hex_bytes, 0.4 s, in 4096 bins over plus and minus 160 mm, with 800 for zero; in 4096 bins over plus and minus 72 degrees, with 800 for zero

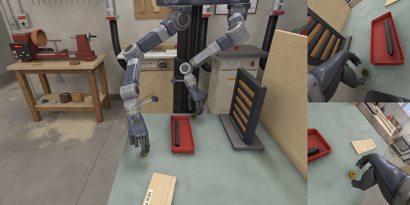R -62 528 603, 0 100 0, 29 0 -96, 47, tips 15 15 124, 24 78 126, 7 78 126, -10 40 66, -21 40 59. L 210 528 886, 0 100 0, -45 0 89, 47, tips 15 -16 124, 23 -78 125, 6 -78 125, -10 -41 66, -22 -39 59. Base. Camera 578, -1 47 88, 100 3 0

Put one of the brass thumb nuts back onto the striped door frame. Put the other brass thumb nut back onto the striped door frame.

80780F902800800800A027FF83B8008007A78008007B28018008008008008008008047F59048008008009DC7FF7BE80080184180080183B801800800800800800800800800800
